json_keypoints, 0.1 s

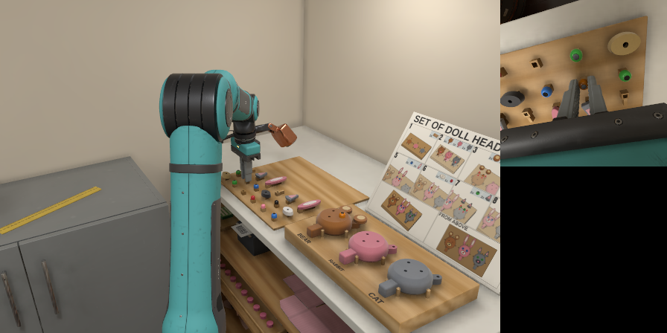R 381 645 33, 0 0 -100, -16 99 0, 14. Base. Camera -10 -617 666, 28 87 -41, 95 -32 -3
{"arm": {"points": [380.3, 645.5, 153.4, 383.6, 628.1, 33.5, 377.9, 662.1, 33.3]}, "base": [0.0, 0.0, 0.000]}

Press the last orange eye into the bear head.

{"arm": {"points": [380.3, 646.1, 154.8, 383.0, 631.3, 34.9, 378.3, 659.7, 34.7]}, "base": [0.2, 0.3, 0.000]}
